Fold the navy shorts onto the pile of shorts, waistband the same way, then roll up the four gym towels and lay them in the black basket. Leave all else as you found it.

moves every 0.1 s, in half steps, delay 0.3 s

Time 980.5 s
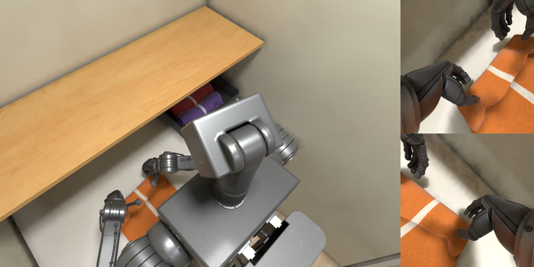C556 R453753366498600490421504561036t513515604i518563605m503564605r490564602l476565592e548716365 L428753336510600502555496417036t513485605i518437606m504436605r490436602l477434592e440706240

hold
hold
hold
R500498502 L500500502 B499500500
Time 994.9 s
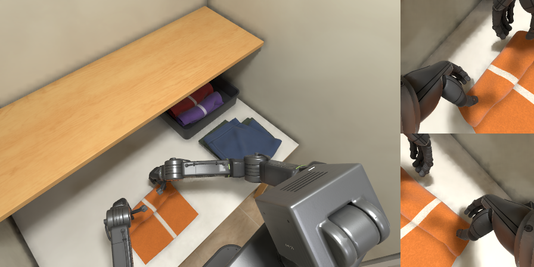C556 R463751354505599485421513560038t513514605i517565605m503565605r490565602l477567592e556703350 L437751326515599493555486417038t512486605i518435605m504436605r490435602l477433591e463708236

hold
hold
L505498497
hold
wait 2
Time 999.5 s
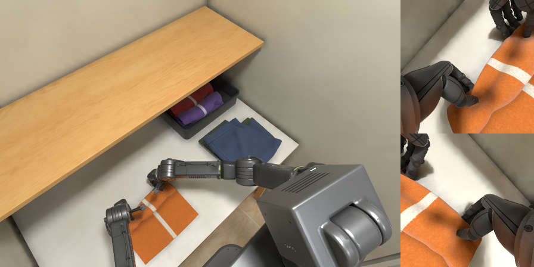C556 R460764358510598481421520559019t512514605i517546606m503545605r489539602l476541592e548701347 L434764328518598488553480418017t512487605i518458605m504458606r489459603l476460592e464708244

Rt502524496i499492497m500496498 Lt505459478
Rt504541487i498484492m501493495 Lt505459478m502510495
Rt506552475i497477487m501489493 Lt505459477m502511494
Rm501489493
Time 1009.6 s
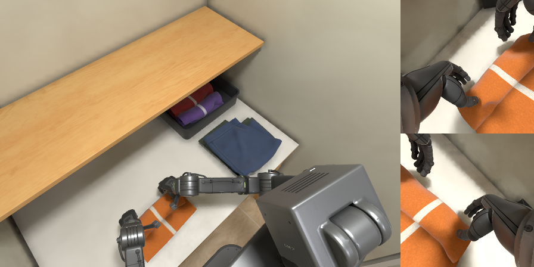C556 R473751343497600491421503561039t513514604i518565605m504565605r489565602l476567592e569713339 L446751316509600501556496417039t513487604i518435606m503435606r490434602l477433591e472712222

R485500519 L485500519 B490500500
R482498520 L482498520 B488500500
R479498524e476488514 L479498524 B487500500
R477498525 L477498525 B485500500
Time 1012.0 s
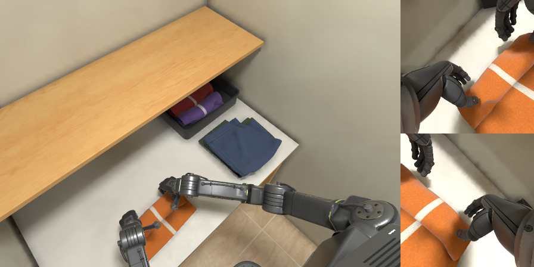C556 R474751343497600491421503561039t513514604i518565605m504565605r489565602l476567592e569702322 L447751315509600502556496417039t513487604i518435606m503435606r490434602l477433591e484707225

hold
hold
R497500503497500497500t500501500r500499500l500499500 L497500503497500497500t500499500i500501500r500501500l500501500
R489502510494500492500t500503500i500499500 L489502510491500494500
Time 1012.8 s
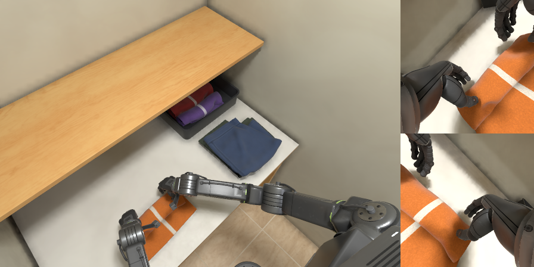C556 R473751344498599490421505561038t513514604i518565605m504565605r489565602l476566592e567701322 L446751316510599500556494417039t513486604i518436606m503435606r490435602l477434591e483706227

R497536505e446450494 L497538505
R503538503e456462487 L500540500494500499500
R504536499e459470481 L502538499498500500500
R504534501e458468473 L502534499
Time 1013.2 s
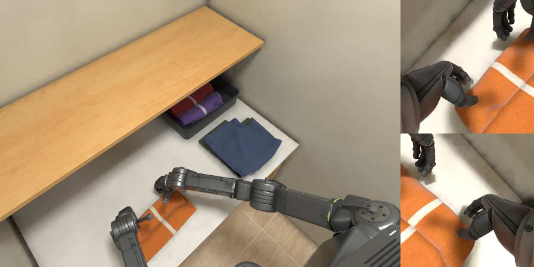C556 R469756346509598482421518559035t513516604i518564605m504564605r489565602l476566592e556692322 L443755318517598490554482418038t513486604i518436606m503435606r490435602l477434591e481701237

R502526499500500500500 L502528499
R504520499e452464463 L502522499
Re466472471
hold
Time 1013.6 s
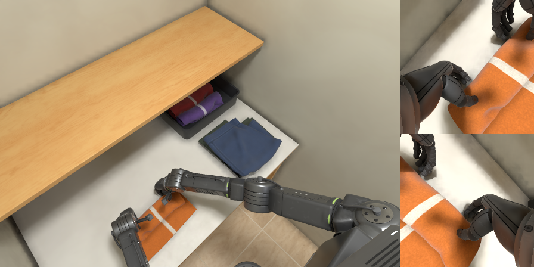C556 R469762346511597480421520558037t513515604i518564605m504564605r489565602l476566592e550686320 L442762319519597487553479418038t513486604i518436606m503435606r490435602l477434591e482700240

hold
hold
Rt499501501 L502506499
hold
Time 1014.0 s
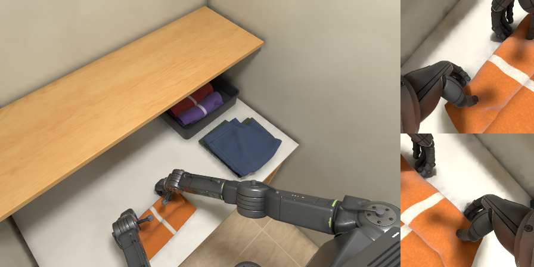C556 R469764346511597480422521558038t513514604i518564605m504564605r489565602l476566592e543681315 L442764319519597487553479418038t513486604i518436606m503435606r490435602l477434591e482700241

Rt499505500i500496500m500496500r500495500l501494500 Lt500496501i500506500m500506500r500504500l500506500
hold
Rt500505500i500496500m500496500r500494500l500494500e509510504 Lt500495500i500506500m500506500r500505500l500506500
Ri500496500m500496500r500494500l500495500 Lt500495500i500506500m500506500r500504500l500505500
R506506500t500505500i500496500m500496500r500494500l500495500 Lt500494500i500506500m500506500r500504500l500505500
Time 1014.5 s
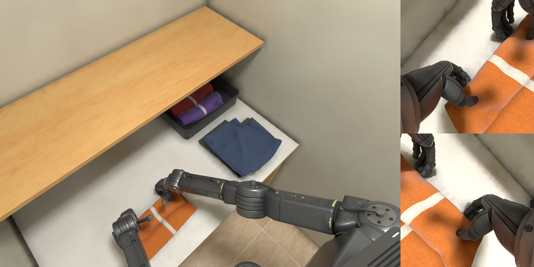C556 R469764346511597480422521559035t513515605i518562605m504562605r489562602l477563592e543681315 L442764319519597487553479418035t513486605i518439606m503438606r490437602l477437592e482700242

Ri500496500m500496500r500494500l500495500e504506501 Lt500499500i500507500m500506500r500504500l500505500
Rt499501499i500496500m500496500r500494500l500495500 Li500507499m500506499r500504500l500505500
Ri500496500m500496500r500494500l500495500e489492487 Li500508499m500507499r500504500l501505500
R505506497502500500500i500495500m500496500r500494500l500495500 Li500508499m500506499r500504500l501505500
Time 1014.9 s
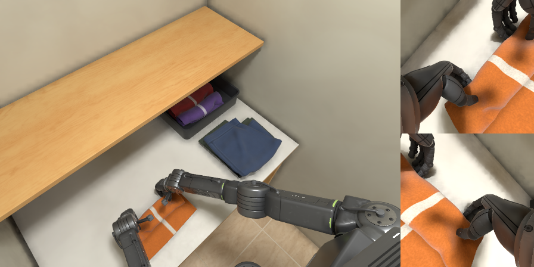C556 R469764346511597480422521559029t513515605i518557605m504557605r489555602l477556592e544682315 L442764319519597487553479418028t513485605i518444606m503445606r490442602l476443592e482700242

Rt499501500i500495500m500496500r500494500l500495500e502504499 Lm500506500r500504500l500505500
Ri500495500m500496500r500494500l500495500e514516510 L503508495i500506500m500505500r500504500l500505500
Ri500495500m500496501r500494500l500495500 Li499507500m500506500r500504500l500505500
Ri500494500m500496501r500494499l500495500 Li499508499m500506500r500504500l500505500
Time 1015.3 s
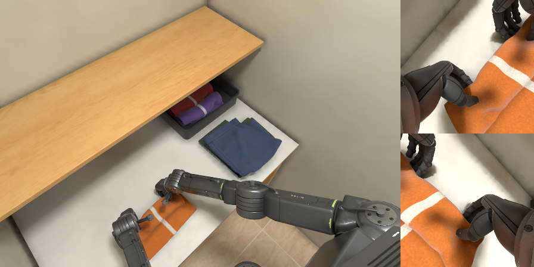C556 R469764346511597480422521559025t513514604i518553605m504552605r489548603l477550592e543681314 L442764319518597487553479418023t513487605i518451606m503452605r490447602l477450592e482700242

Ri500494500m500495500r500495499l500495500 Li499509497m500507499r500504500l500505500
Ri500493499m500494499l501495500 Lt500486498i500508497m501504498r500507500l500505500
Ri500493498m500494499 Lt502469492i499515494m501507496r500509500
Ri500493498m500495500 Lt504455482i497522488m502510493
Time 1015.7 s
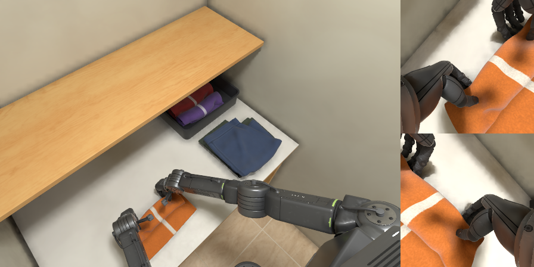C556 R469764347511597481422520559021t514514604i518548606m504548606r489541602l476544592e544682316 L442764319518597487553479418019t513488605i518456606m503457606r490452602l477456592e482700242

Rm500495500 Lt505453478i498524486m501512493
Lt506455477i499524485m502512493
Rt500518497i499495498m500497498 Lt505455477i497524485
R506506500t502534490i498487494m500494496 Lt505455477m501513493
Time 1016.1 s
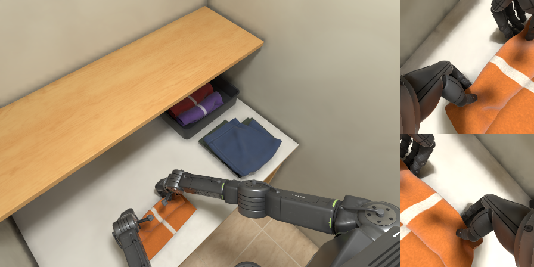C556 R469764346511598481422520559015t513514604i518542605m504541605r489539602l477540592e544682316 L443764319519597487553479418010t513482604i516460605m502460605r489460603l476460592e482700242

R500498508506502508500t505546479i497479488m501490493 L503504497505498505500m501514493
R503494505511502513500t505543478i497478487m502488493e565544554 L503500497512498509500t505455477
R509490498517502521500t505542478i498478487m502487493 L503494495523498516500t505454476
R517490490520502528500i497477486e599552573 L506486493530498520500m501513492
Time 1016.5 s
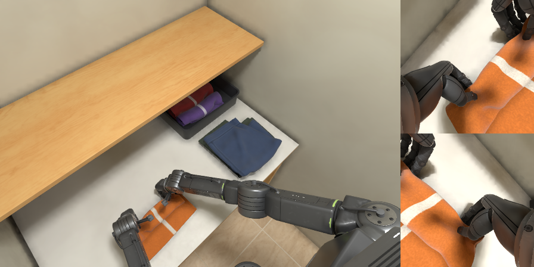C556 R469764346511598481422520559006t513521604i517540605m503539605r489538602l477540592e544682316 L443764319518597487553479418008t514481604i518460605m504460605r489460603l477460592e482700242

R520486485523502533500t505542477e592544559 L509480490535496524500
R519480484524502535500m502485491 L511476488539496526500
R517476484525502538500t505542476 L512476486539496526500
R516474486525504538500 L512474486539496526500
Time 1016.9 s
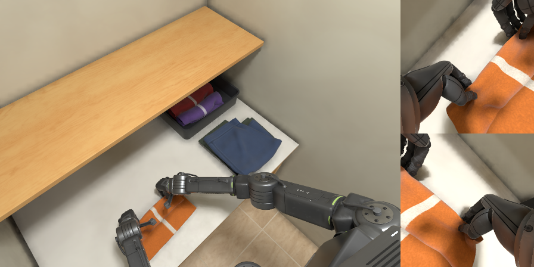C556 R469762347500600490421506561004t513524604i518540605m503541607r489539602l477540592e555689324 L443762319511599498555493417007t514479604i518459605m504460606r489460603l477460592e484704235

R516474486527504538500i496475485 L512472486539496526500
R516472486527504538500 L514472485539496526500
R519474484527504538500 L514472485539496526500
R519474482527504538500 L517476484539496526500
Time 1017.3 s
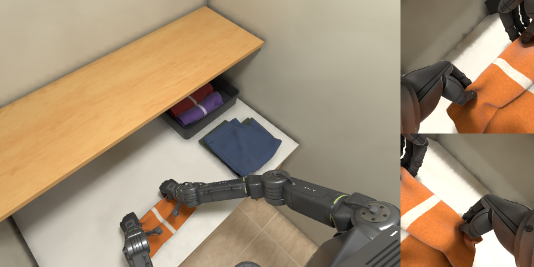C556 R470759346481598505423482562004t513525604i518541605m502542607r489539602l477540592e568696330 L444759318497598519556517419006t515477604i518458606m503460606r489460603l477460592e488710224

R521476483527504538500e544538472 L517476482539496526500m502515491
R521478481527504538500e540536471 L520478480539496526500
R524482477527504538500e535534468 L522484477539496526500
R527490474527504538500e532534465 L525492473539496526500
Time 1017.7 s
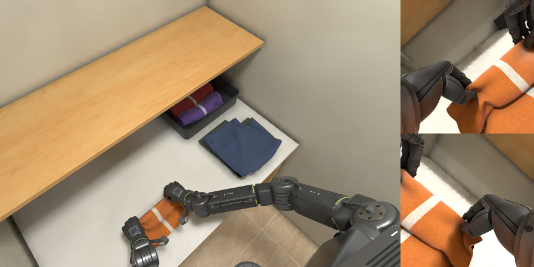C556 R472755344462591520430458559003t513526604i518542605m502542607r489539602l477540592e577702327 L445754316483591538554541426006t515476604i518457606m503459607r489460603l477460592e496715216

R528496470524504535500 L526498470533496523500
R531502467521502530500t505539477 L529504468528496520500
R532506465517502523500 L529506468523498516500
R531508467512502518500e523520473 L528510470517498513500
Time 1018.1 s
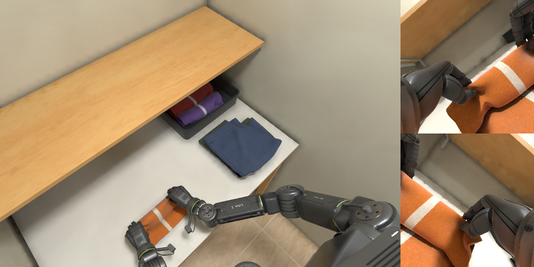C556 R475752341447578533442438552003t514527603i518542606m502543608r489539602l477540592e583708323 L448752313471578555548562438005t515476604i518457606m503459607r489460603l477460592e507718211

R531510469e522516477 L528510470
R528510470 L528512470
R528512470500500500500m503482489 L528512470500500500500
R528514470499500498500 L528514472499500498500
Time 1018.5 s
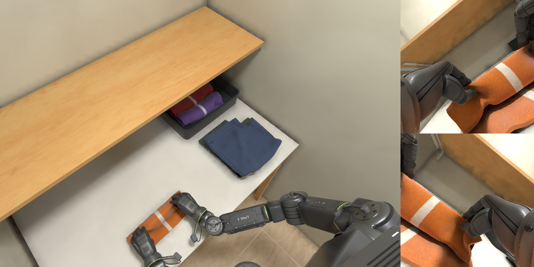C556 R479753336438568540450427547003t514528603i518543606m502544608r489539602l477540592e587712318 L452753309464568564543573447005t516475604i518457606m503459607r489460603l477460592e516720209

R528514472497500495500 L528516472495500497500
R527514474496498493500 L525516473493500494500
R525516475492498492500 L523516475491502494500
R520516478490498489500 L520516480489502493500
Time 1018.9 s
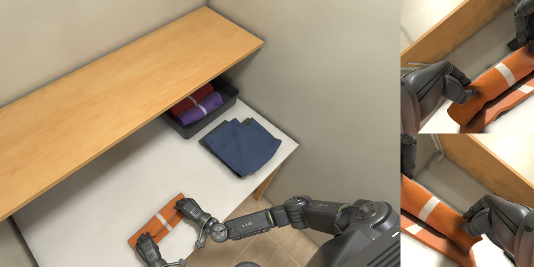C556 R484755331438567541451427547003t514528603i518543606m502544608r489539602l477540592e590714315 L456755304464568564543573447005t516475604i518457606m503459607r489460603l477460592e521720205

R515516483490498489500 L516516486489502493500
R511514490 L511514490491500494500
R507508496497500495500 L506508493493500494500
hold
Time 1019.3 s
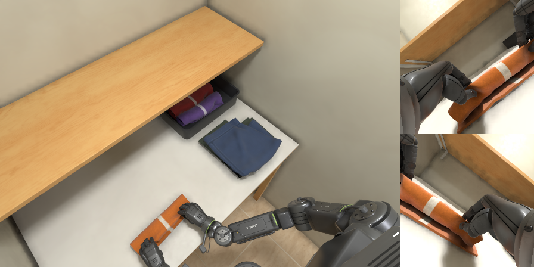C556 R487758327442572537447431549003t514528603i518543606m502544608r489539602l477540592e594715314 L460758300466572560545569443005t516475604i518457606m503459607r489460603l477460592e523720201

R502502499499500498500
hold
hold
hold
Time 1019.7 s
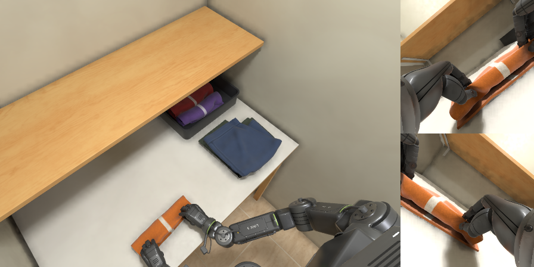C556 R488759326444575536445434551003t514528603i518543606m502544608r489539602l477540592e595715314 L461759299468575558547565441005t516476604i518458606m503459607r489460603l477460592e522720200

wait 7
R505500495491500487500t504536480i496476486m502485490r500501500l499502500 L505502495487502493500t503461480i496523487m502512492r500500499l500499500
R510500492481498477500t502521492i499494497m501498495r500508501l497510502 L510502492475502483500t500476491i499507496m501499497r499492501l498492502
R514498487475496467500t499497501i499512500m500514498r499521501l497520501 L514500487465504476500t497500500i500486501m500483500r499478501l498479501
R514494485472496464500t499485502i500520500m500518498r499522500l500521500 L514496485461504474500t497511501i500479500m500479499r500481500l500478500
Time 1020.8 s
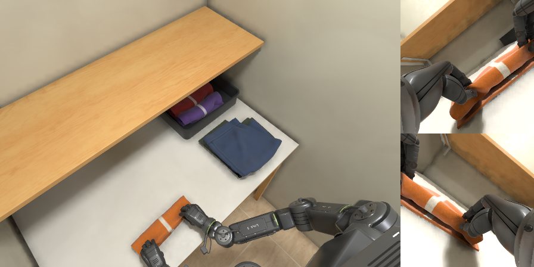C556 R488760326444575535444435551003t514528603i518543606m502544608r489539602l477540592e595715314 L461759299469575558547565440005t516476604i518458606m503459607r489460603l477460592e522720200

R509494488471494461500t499482501i498519499m501515498r501516499 L511496488460504471500t497514500i499480498m501482498r501483499
R504496491471494461500t499485500i499515498m501511499r502510499l501508499e479478540 L508496494460504471500t498514500i498485497m501485498l501492499
R501496496469494461500t500495500i499505499m500505500r501505500l501506499 L504496499460504471500t499505500i499495499m500493499l501495499
R500496498469494461500i500499500m500502500 L502496500459504473500t500501500i500501500m500499500
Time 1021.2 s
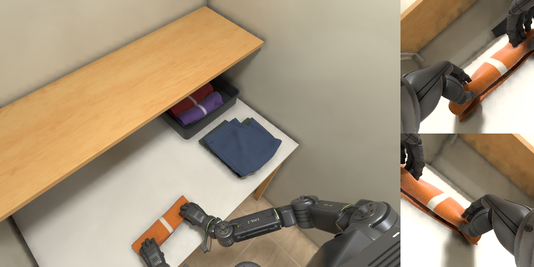C556 R490760324458587524434452558025t513521605i518558606m503559606r488559603l475560593e596714316 L463760297479588543552547429026t513480605i518441606m503442606r488441603l475440593e518719196

R500496500469496461500t500502500 L500496502459504473500t500498500i501503501m500503501
R500494500471496461500m500499500 L501494502461504474500
R498490500477496469500 L500490502469504477500
R498484500483496479500 L500484502477504484500m500502500
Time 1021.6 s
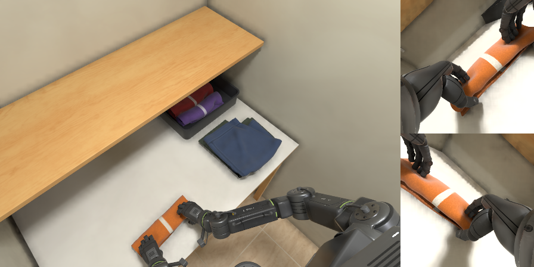C556 R491760323477597507424478562041t513512605i517566605m503566605r489565602l476567592e593711322 L464760296494597523557522420043t512488604i517433605m503433604r489434603l476433592e508717197

R495476503489498485500 L497476503484502490500i500501500
R494468507492498490500r501500500 L494468507489502493500
R491464512 L491464512
R488464514 L488464515497500497500
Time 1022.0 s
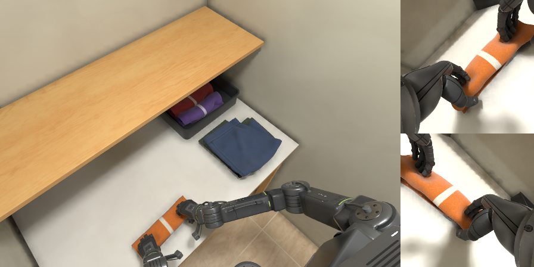C556 R491759323493600494421498562039t513514605i517565606m503565605r489565602l476567592e588707326 L464759296506600506556501417040t512487604i518435605m504435605r489434603l476433592e500716203

R489474512499500498500 L491472512m500499500
R494484507r499500500 L494484507
hold
hold
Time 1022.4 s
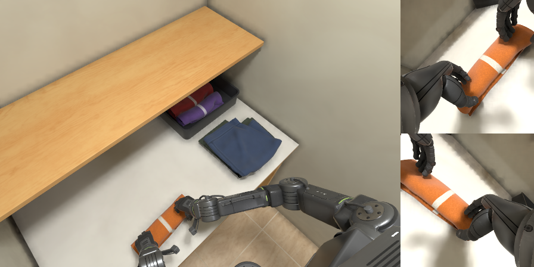C556 R490753325496600492421502561039t513514605i517565606m503565605r490566602l476567592e585705328 L462753298509600502556497417039t512487604i518435605m504436605r489434603l476433592e497715206

hold
hold
R501496502t500495500i500505500m500506500r500505500l500505500 L500496502t500505500i500494500m500494500r500494500l500494500
R501494504t500489500i500511500m500511500r500511500l500510499 L495494503t500511500i500488500m500489500r500489500l501491500
R500492508t500484500i500516500m500516500r500516500l500513497 L491492504t500516500i500484500m500484500r500484500l501488498
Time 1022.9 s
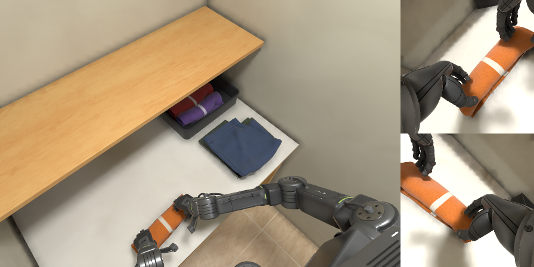C556 R489752325497600491421503561039t513514605i517565606m503565605r489565602l476567592e584704329 L461752298509600502556497417039t512487604i518435605m504435605r489434603l476433592e496714208

R499490512t500482499i500516500m500517500r500516500l500513495 L486490505t500518499i500483499m500483500r501484499l501488496
R496492515t500485498i500511499m500514499r500514499l500511495 L483492508t501514499i500488499m500486500r500486499l500491496
R494494515i500508499m500509500 L485494511498500500500i500493499r500492499l499493496
R492496514498500500500t500496499m500504500 L486496513r500496500l499495497
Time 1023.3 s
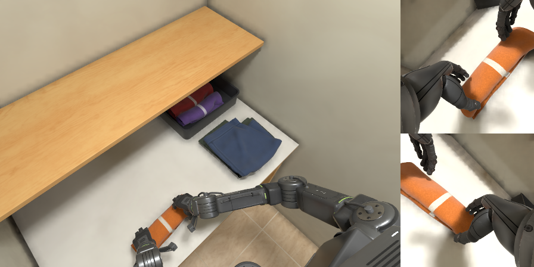C556 R489752326497600491421503561064t513501605i517578606m503578606r489579603l476579590e584704329 L460751299509600502556497417066t512499605i518421605m504421606r489421603l477422591e495714208

R491498512e485488509 L489496512t500501500
R492498508499500498500 L491498510498500500500
R495498505 L494498507
hold
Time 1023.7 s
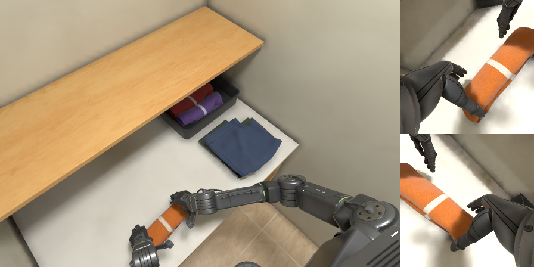C556 R488751329497600491421504561081t513489603i517588605m503590605r489590602l476588586e583703330 L458751301509600501556496417081t513510603i518411604m504411606r489410602l477415587e493713211

hold
hold
hold
hold
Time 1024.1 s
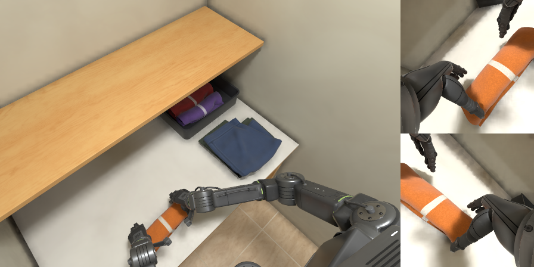C556 R486751330499600490421505561081t513489603i517588605m503590605r489590602l476588586e581701331 L456751302510600500556495417081t513511603i518411604m504410606r489410602l477415587e492713213

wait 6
R501506504 L502504499
R499512510498500500500 L505514497499500498500
R498524514 L507526496
R498532516499500498500 L508534494497502497500
R499540512499500498500 L505542495
R500542506 L503544497
R502542500 L503542497
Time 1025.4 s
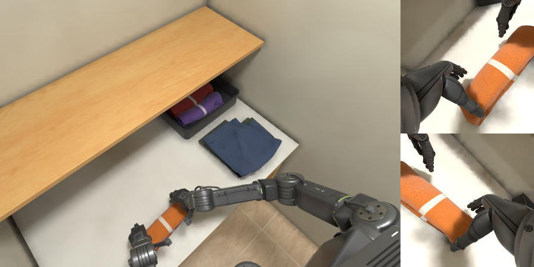C556 R486753331499599490421506561081t513489603i517588605m503590605r489590602l476588586e581701331 L457753302510599500556494417081t513511603i518411604m504410606r489410602l477415587e493713213

R502538499 L502536499
R502530499 L502528499
R502522499 L502520499
R502512500
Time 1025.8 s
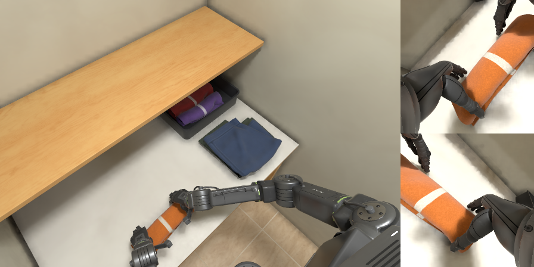C556 R486759333500599489421507561081t513489603i517588605m503590605r489590602l476588586e579702329 L457760301511599498555493417081t513511603i518411604m504410606r489410602l477415587e494714213

hold
hold
R502500499
Ri500502499 L500500500
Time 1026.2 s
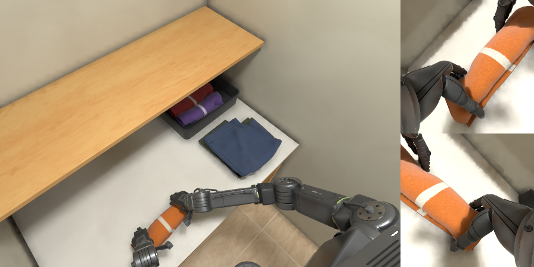C556 R486764333500599489421507561081t513489603i517588605m503590605r489590602l476588586e579703328 L457764301511599499555493417081t513511603i518411604m504410606r489410602l477415587e495714213

hold
Li499500500
Ri501503499 L502498499
Ri501504499
Ri501504498
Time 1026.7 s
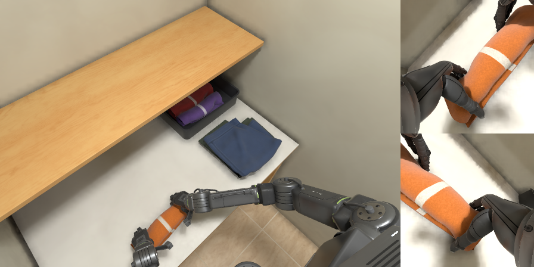C556 R486764333500599489421507561081t513489603i517587605m503590605r489590602l476588586e579703327 L457764301511599499555493417081t513511603i518411604m504410605r489410602l477415587e495714213

Rt500510502i500495501m500495500r500494500l500497502 Lt500494501i500505501m500505500r500505500l500505503
Rt500516502i499487502m500489500r500488500l501492504 Lt500489501i501510501m500511500r500511500l500510504
Rt500516501i499483501m500488500r500487500l501492504 Lt500487501i501513501m500511500r500512500l500511504
Rt500511500m500488500r500487500l500492504 Lt500488500i500513500m500511500r500512500l500508502
Rt500510500i500490500m500488500r500487500l500492503 Lt500489500i500512500m500512500r500512500l500507501
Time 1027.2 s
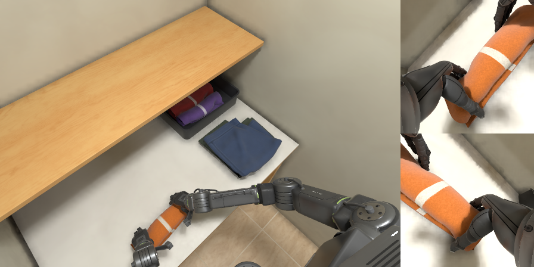C556 R486764333500599489421507561081t513491603i518589604m503589605r489588602l476587586e579703327 L457764301511599499555493417081t513509604i517412605m504411605r489411602l477416588e495714213

R502498499t500511500i500488500m500488500r500487500l500490502 Lt500488500i500512500m500512500r500512500l500506500
Rt500507500i500495500m500489500r500495500l500488501 L502500499t500489500i500511500m500512500r500511500l500505500
Rt500504500i500495500m500495500r500495500l500492499 Lt501485498m500503499r500505500
Rt500499500i500499500m500500499r500496500l500494498 Lt502469491i499515497m500507498r500504500l500504500
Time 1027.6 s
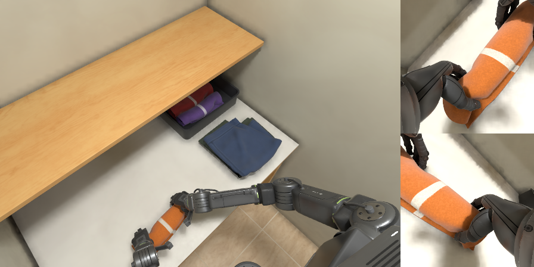C556 R486764333500599489421507561052t513508605i517572605m503573605r489571602l477577591e579703327 L457764301511599499555493417055t513494604i518427605m504426606r490427602l477428592e495714213

Rt501515497i500491499m500497499r500494500l500496499 Lt505458481i499523493m500511496r500505500l500506500
Rt503531490i500483496m500492498 Lt503468486i499520494m500512497r500506500l500507500
Rt504540482i499477493m500487497r500496500l500497500 Lt501484494i500515497m500508499r500507500l500507500
Rt503527489i499482495r500495500l500495500 L502498499t499493498i500511498m500505500r500506500l500506500
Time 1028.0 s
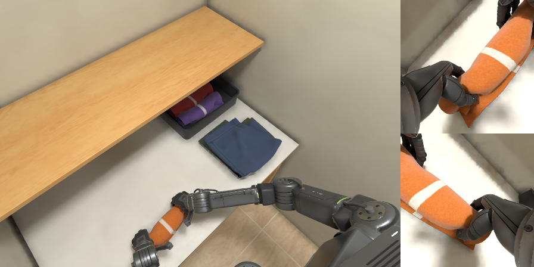C556 R486764333500599489421507561039t513513605i517565605m503565605r489563602l477564592e579703327 L457764301511599499555493417028t514478603i518439605m504435605r490436602l477434592e495714213

Rt501514495i500488497m500493499r500494500l500495500 Lt499498500i501509499m500503500r500506500l500505500
Rt500507499i500492499m501496500r500494500l500495500 Lt498500501i500507499m500503500r500505500l500504500
Rt500505499i500492499r501494500l500496500 Lt498501501i500506499m500502500
R502500499t499503500i500493500l500497500 Lt498501500i500505499r500503499l500502500
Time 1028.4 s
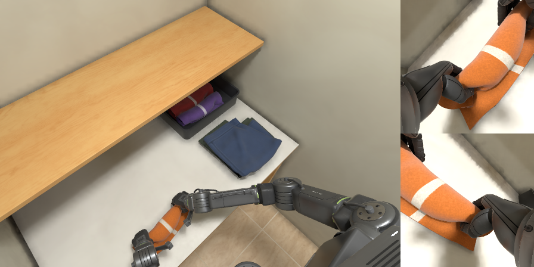C556 R486764333500599489421507561014t514531601i517557604m503558604r489559602l477559592e579703327 L457764301511599499555493417012t515467601i517442605m503442604r489443603l477442592e495714213

Rt499503500m500497500r501495499l500497500 Lt498500500m500501500l500502500
Rt499503499i500494499 Lt498500500i500504499
Rt499503500i500495499r500496499l500498500 Lt498501501i500503500
Rt498502500i500496499r500496499 Lt498501501i500502500m500500501
